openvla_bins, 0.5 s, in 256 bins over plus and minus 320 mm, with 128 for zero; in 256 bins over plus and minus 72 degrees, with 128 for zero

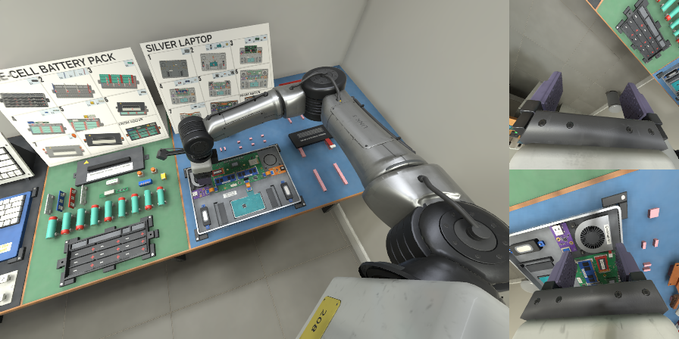R -164 6 624, -12 51 85, -25 -85 47, 64. L -531 244 184, 0 47 88, 67 -66 35, 94. Base. Head -48 62. Camera 612, 0 -47 -88

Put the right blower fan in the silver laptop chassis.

181 119 125 128 156 177 192 128 128 128 128 128 128 255 128 128 128 128 128
